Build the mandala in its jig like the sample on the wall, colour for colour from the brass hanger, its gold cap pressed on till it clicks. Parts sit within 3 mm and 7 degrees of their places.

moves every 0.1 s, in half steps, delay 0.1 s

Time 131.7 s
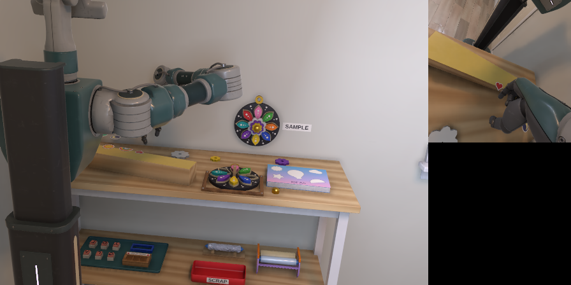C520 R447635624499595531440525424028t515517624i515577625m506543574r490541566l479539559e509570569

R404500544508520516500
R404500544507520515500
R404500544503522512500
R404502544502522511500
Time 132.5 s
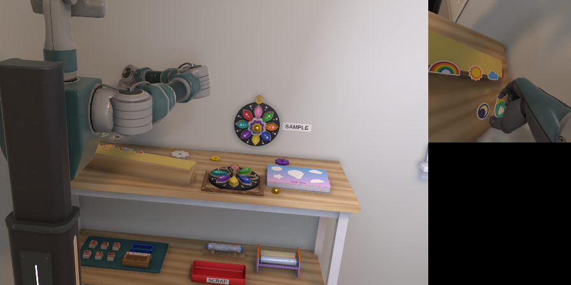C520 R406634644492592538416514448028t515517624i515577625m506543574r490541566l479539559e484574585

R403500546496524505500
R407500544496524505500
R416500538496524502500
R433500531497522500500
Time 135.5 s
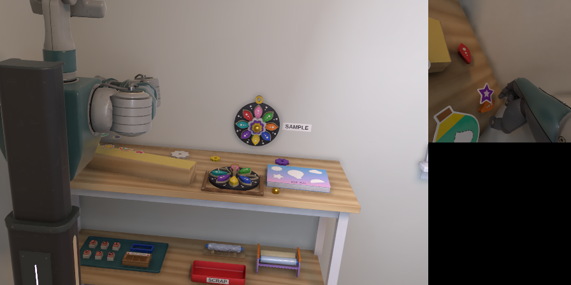C520 R375648661500594534403508476028t515517624i515577625m506543574r490541566l479539559e448587591

R501514498
hold
hold
hold
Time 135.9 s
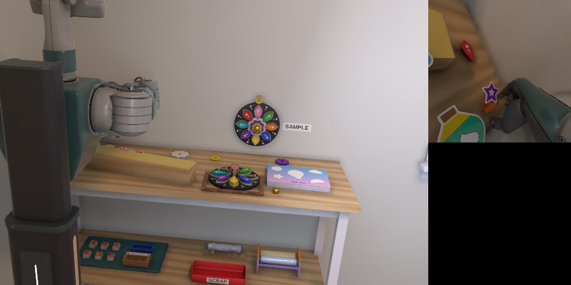C520 R375650662500594534403508476028t515517624i515577625m506543574r490541566l479539559e447589591

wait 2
R497502498
R495504496
R495508496
R497510498
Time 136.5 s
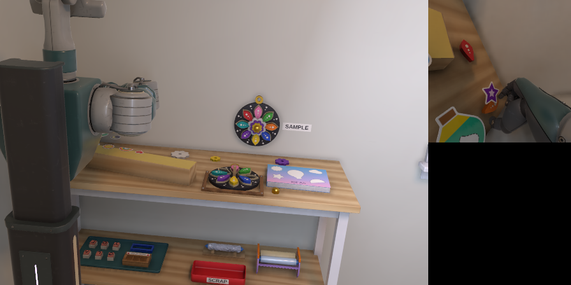C520 R375651662500594534403508476028t515517624i515577625m506543574r490541566l479539559e447589591

R498510499
R500510497
R500510497
R500510497
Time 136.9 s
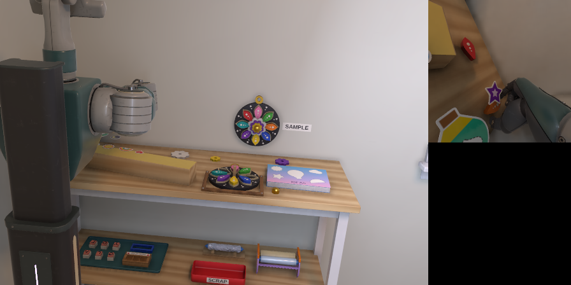C520 R374654662500594534403508476028t515517624i515577625m506543574r490541566l479539559e446590590

R500510497
R500508497
R500506497
R500498497i500501500
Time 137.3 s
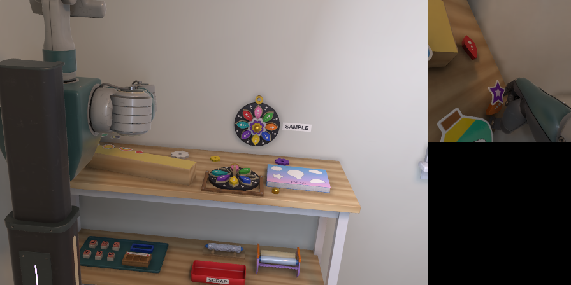C520 R374655662500594534403508476028t515517624i515576625m506543574r490541566l479539559e445592590

hold
hold
hold
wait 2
R501498496500498500500t500505500i500495500
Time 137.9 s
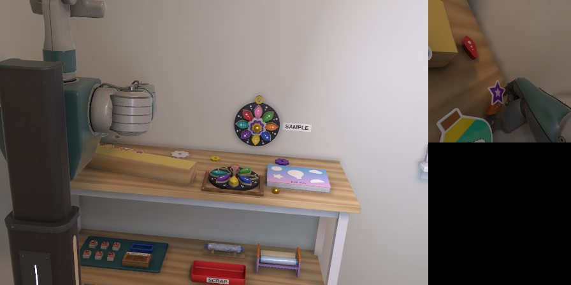C520 R374655662500594534403508476029t515516624i515577625m506543574r490541566l479539559e445591590

hold
Rt500505500i500495500
Rt500505500i500495500
Rt500504500i500495500
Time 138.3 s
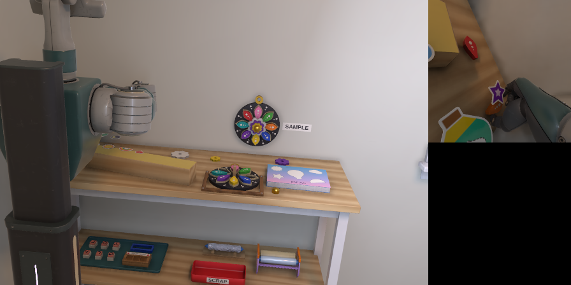C520 R374655662500594534403508476022t515521624i515573625m506543574r490541566l479539559e445591590

Rt500504500i500495500
Rt500504500i500495500
Rt500505500i500495500
Rt500505500i500495500
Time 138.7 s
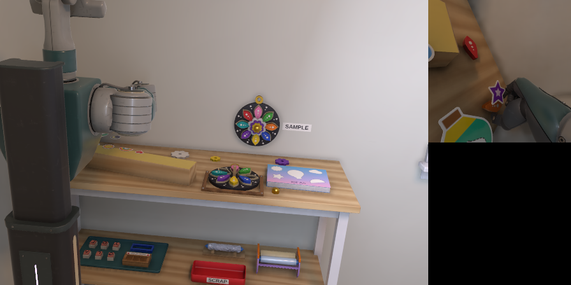C520 R374655662500594534403508476014t515526625i515567625m506543574r490541566l479539559e445591590

Rt500505500i500495500
Rt500504499i500496499m500500499r500500499
Ri501495498m500500497r500500497l500500498
hold
Ri501496499m500500497r500500497l500500497
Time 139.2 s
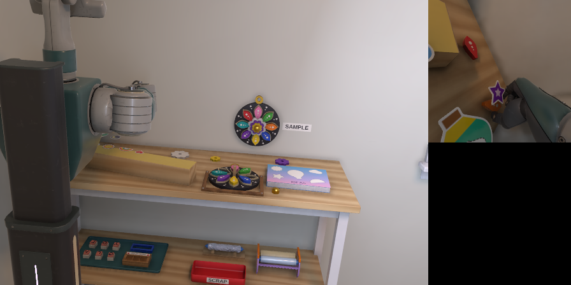C520 R374655662500594534403508476012t515527625i515565626m506543573r490541565l479539559e445591590

Rt500505499m500500497r500500497
hold
hold
R491496499
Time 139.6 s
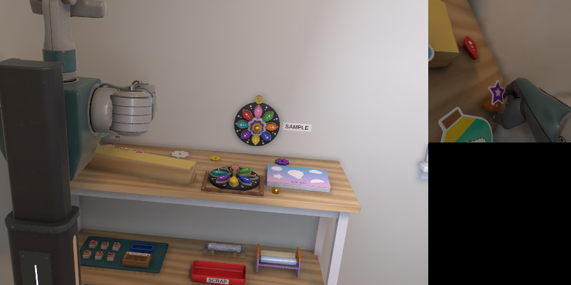C520 R374655662500594534403508476012t515527625i515565625m506544569r490540561l479539556e445591590

R483492500t501504499m500500499r500501499l500501499
R474490501503504500500
R469488502504506501500
R467486501503510502500
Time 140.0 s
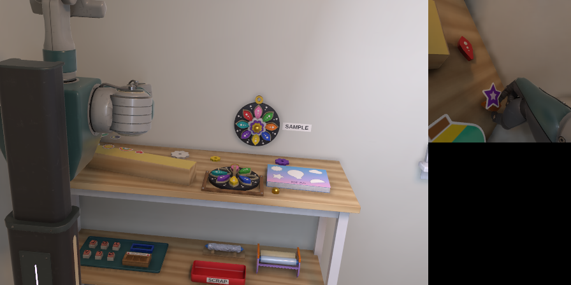C520 R371654662500594534403508477012t515528624i515565625m506544568r490541561l478540555e442591590

R468484499500516503500
R474486496498524506500t500505499m500500499
R477490491497528508500i500495499l500500499e513502499
R484492488497530508500r500500499e519508501
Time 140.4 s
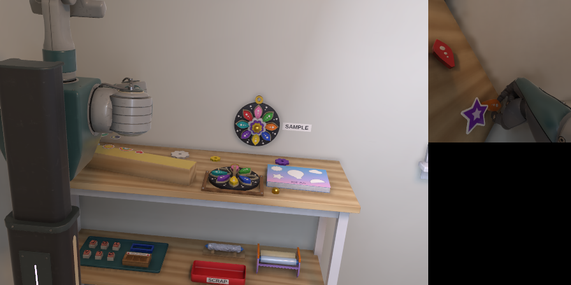C520 R365651663502594535401506488012t515528624i515565625m506544568r490541560l478540555e439589590

R489494487497530508500t501506499i500494499e524504500
R494494488497530510500e529502501
R498496486497530510500m500501499e528506503
R497498483496530509500e524504500
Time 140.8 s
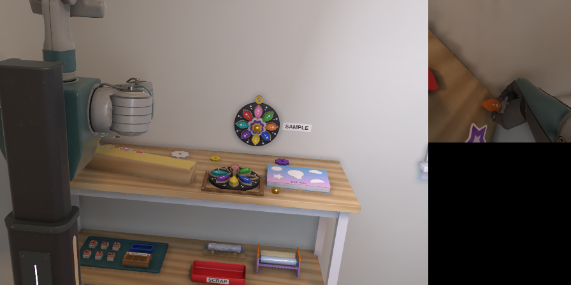C520 R362650661503595532401500511011t515528624i515565626m507543567r490541560l478540554e444589590

R497500483497530508500r500501499l501500499e520506500
R499498484499526509500i501493498e519502501
R493500483498520506500e515530493
R493498485499516504500t500507498m500500499e506586482
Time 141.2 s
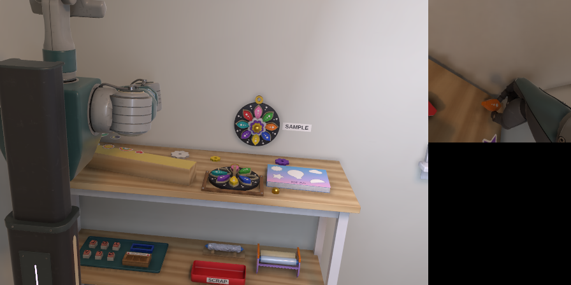C520 R362650658503595530405493531012t516528624i515565626m507544566r490542559l479540553e450590590

R499500487499520504500l500501499e494634464
R508500489501528506500r499500499e474648444
R509502484501532506500i501493498m500500499e447640430
R508504479500534503500e431616425
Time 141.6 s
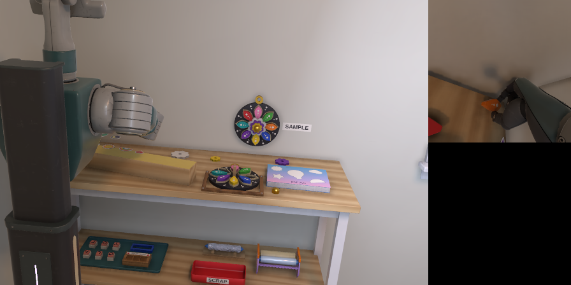C520 R361650655503596528412490546011t515528624i515565625m507544566r490542558l479541553e448614583

R509510474498530496500e434580435
R510510473495520489500e453540459
R507512473496506482500
R504514471495496476500
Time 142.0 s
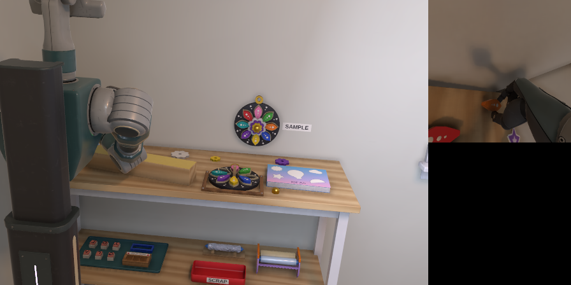C520 R364652650510596524423492563011t515528624i515564625m507544565r490542558l478541552e436632570

R501514474495494476500e495486511
R500510480497496480500i501494499e498484513
R499504487498496489500t500503499i500497499
R500500493498498496500t500499500i500501500
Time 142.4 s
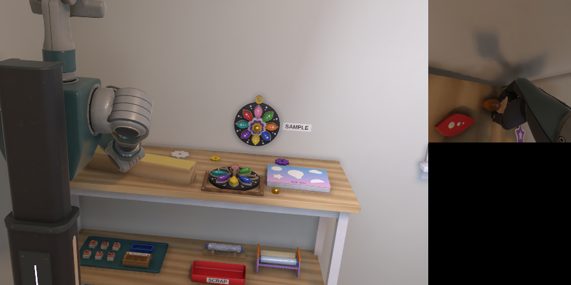C520 R366655645525594522422506562011t515528624i515565625m507544565r490542558l478541552e435630571

hold
Rt500498500i500502500
Rt500498500i500502500
Rt500496500i500504500
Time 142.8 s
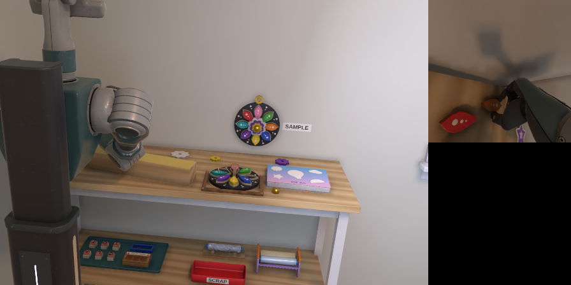C520 R366655644526594521421508561014t515527624i515566625m507544565r490542558l478541552e435630572

Rt500494500i500507500m500499503r500500502l500498502
Rt500494500m500500506r500500504l501498503
Rm500499507r500499504l501498503
Rm500500506l501499505
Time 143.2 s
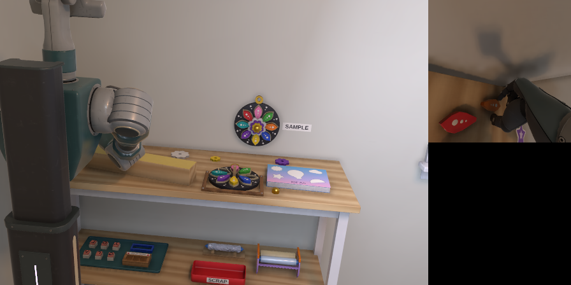C520 R366655644526594521421508561022t515521624i515573625m507544567r490542560l478540554e435630572

Rr500500502l500500504
Rm500500502r500500502
Rr500500502
Rr500500502
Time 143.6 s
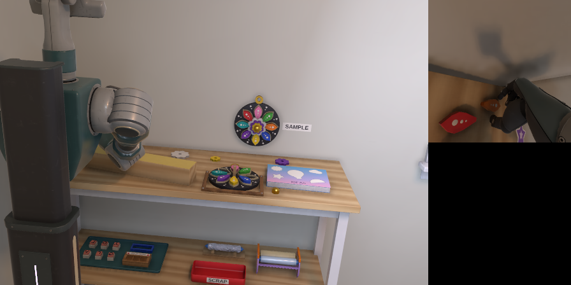C520 R366655644526594521421508561024t515519624i515574625m507543573r490541563l478539559e435630572

hold
Rr500499501
Rt500501500i500499500r500499501
R500494497495492504500t500503500i500497500
R501486496487480508500t500500501i500499500e520480520
R501482496482472512500t500501500e531468529
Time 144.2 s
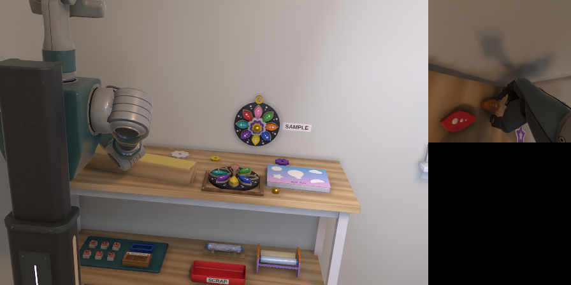C520 R365654644524595519418509557022t515521624i515572625m507543574r490540566l478539559e435630572

R502480494481472513500i500501500e529466528
R500484493481472513500e524468525
R500490493481472513500e518468523
R499494494481472513500t500499500e512468521
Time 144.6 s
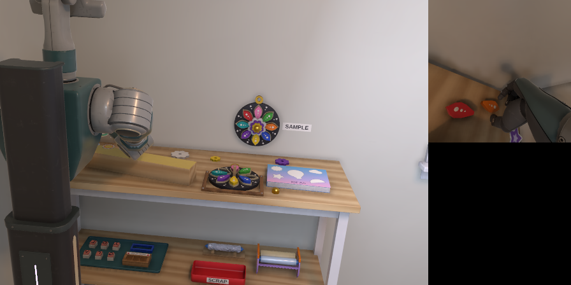C520 R365651642512599509408508537022t515521624i515573625m507543574r490540566l478539559e441623578

R501498496481472513500e504468518
R500500497482472512500e497464518
R500498500482472512500
R500498500486480509500e486470512
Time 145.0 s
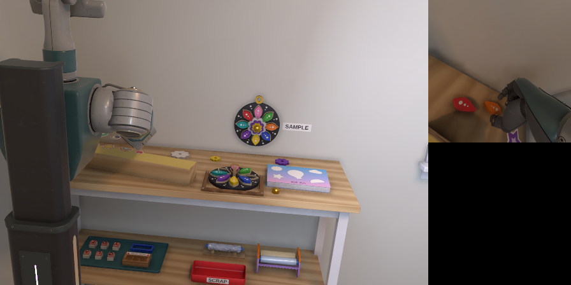C520 R365651641502600497401503516023t515520624i515573625m507543574r490540566l478539559e443616582

hold
hold
hold
hold
hold
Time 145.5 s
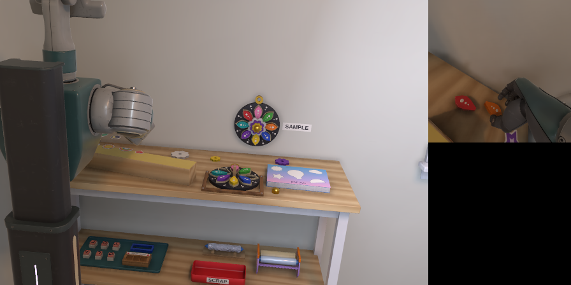C520 R365651641499600492401500510023t515520624i515573625m507543574r490540566l478539559e441612583

R501502498500498500500
R504506498500496500500e500492503
R502510497e502492504
R501510498e502492504
R501510498e502494504
